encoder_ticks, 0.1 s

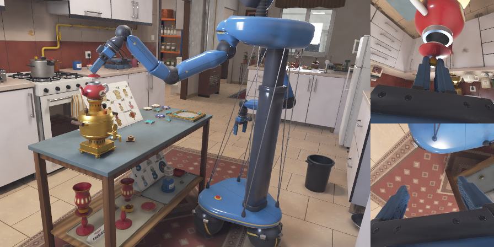R joints -12 -35 118 -1 -81 12, 208 -188 661, 5 0 -100, 0 100 0, 94. L joints 76 61 74 2 -95 -4, 252 919 1165, 21 61 -76, -95 32 0, 14. Torso joints 608. Base. Camera -1014 1444 1330, 72 -63 -30, -65 -76 5
1908,1647,3393,2041,1128,2189,94,2909,2746,2889,2073,962,2005,14,608,0,0,2048

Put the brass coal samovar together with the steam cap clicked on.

1908,1647,3393,2041,1128,2189,94,2910,2743,2890,2074,965,2005,7,608,0,0,2048
